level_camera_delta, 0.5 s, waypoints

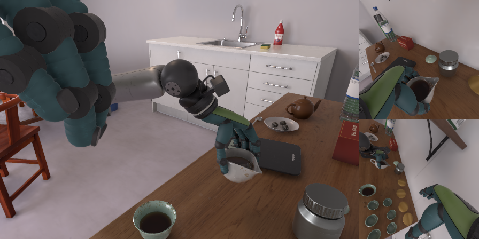R -106 47 115, 0 100 0, 99 0 11, 96, tips 15 -12 123, 21 106 124, 4 106 125, -13 107 122, -28 104 102. L 128 297 424, 15 94 -32, -89 -2 -46, 66, tips 16 -7 125, 21 -88 125, 4 -89 125, -13 -84 122, -28 -84 109. Camera 408, 0 42 91, 100 0 0

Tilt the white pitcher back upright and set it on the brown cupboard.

R500500500500500500500 L556531509501482499485t501469495i499517499m501511499r501504500
